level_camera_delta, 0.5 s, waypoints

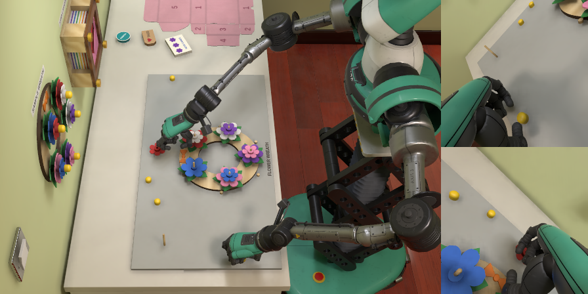R -106 1438 1183, 1 100 -1, -99 1 -16, 16, tips 17 25 107, 17 69 107, 7 43 74, -10 41 66, -22 39 59. L 95 1461 819, 0 100 0, 97 0 -24, 16, tips 17 -25 106, 17 -68 108, 7 -44 74, -10 -41 66, -21 -39 59. Base. Camera 1491, 2 77 64, 100 -2 0

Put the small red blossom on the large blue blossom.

R442526534500513500501t500499500i500500500m500500500r500500500l501500499 L500500500500500500501t500500500i500500500m500500500r500500500l500500500 B500500500
